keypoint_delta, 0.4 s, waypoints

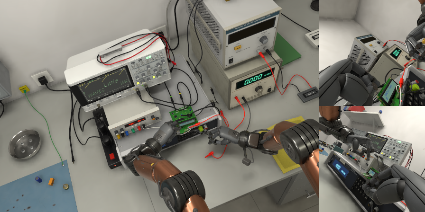R 34 1120 559, -69 72 5, -59 -60 54, 0, tips 12 39 102, 20 42 105, 4 43 103, -9 36 47. L -87 1064 596, 50 65 57, -44 76 -49, 0, tips 18 -37 67, 14 -40 104, 5 -37 62, -8 -34 55. Camera 1229, -13 83 55, 99 15 0

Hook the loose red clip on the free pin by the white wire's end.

R513562484520518499492490520t500483503i500516501m501513502r500498508 L500500500t500500500i500501499m500501500r500500500
